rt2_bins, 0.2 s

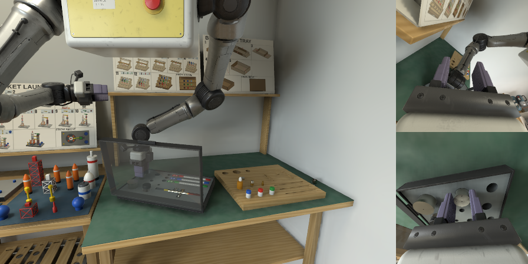R 228 98 58, 0 3 -100, 98 -18 -1, 30. L 255 250 391, 47 -88 0, -76 -41 50, 47. Base. Camera -562 -199 422, 97 7 -22, 7 -100 2

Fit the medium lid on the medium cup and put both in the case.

0 128 128 127 128 128 128 195 128 128 128 128 128 128 128 128 128 128
